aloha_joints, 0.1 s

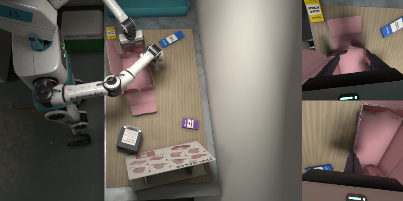R joints 91 5 -104 45 -67 73 127, 593 -10 72, -2 25 -97, -100 1 2, 2. L joints 113 15 -124 86 -69 63 150, 519 75 108, 11 -1 -99, 99 -1 11, 107. Torso joints 398. Base. Camera 380 -797 1616, 11 33 -94, 98 -20 4
[1.980, 0.263, -2.157, 1.501, -1.203, 1.108, 2.625, 0.83, 1.588, 0.084, -1.809, 0.790, -1.171, 1.280, 2.223, 0.02, 0.398, 0.000, 0.000, 0.000]

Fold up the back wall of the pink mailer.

[1.961, 0.262, -2.176, 1.520, -1.224, 1.074, 2.649, 0.84, 1.562, 0.073, -1.816, 0.767, -1.181, 1.262, 2.199, 0.00, 0.395, 0.000, 0.000, 0.000]
